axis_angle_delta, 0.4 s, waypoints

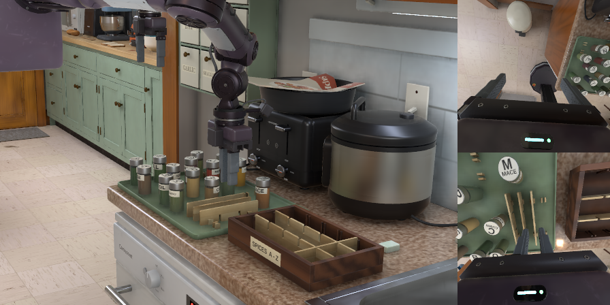R 416 -302 102, 0 0 -100, -5 -100 0, 19. L 510 242 291, 0 0 -100, 0 -100 0, 110. Base. Camera -370 -1468 527, 54 80 -25, 83 -55 1

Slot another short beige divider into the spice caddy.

right position: 0.0 -0.1 -7.0; rotation: 0.08 0.14 0.99 0.5
left position: 0.0 0.0 0.0; rotation: -0.24 -0.97 0.00 0.1
base: 0.0 0.0 0.0
